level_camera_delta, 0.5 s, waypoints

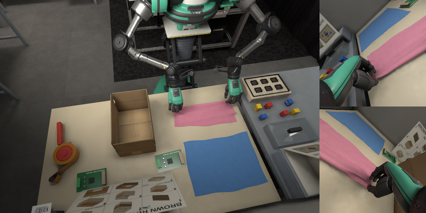R 101 872 517, -1 100 0, 17 0 -98, 15, tips 15 31 124, 21 61 125, 4 62 125, -12 61 122, -29 63 109. L 396 872 570, 1 100 1, -17 -1 99, 17, tips 15 -31 125, 21 -62 125, 4 -63 125, -12 -62 122, -28 -62 109. Base. Camera 1711, 0 86 51, 100 0 0

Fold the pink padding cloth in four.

R500480506500501500518t500491500i500510500m500509500r500510500l501510500 L498480506500500500517t500508500i500491500m500491500r500490500l500489500 B500500500
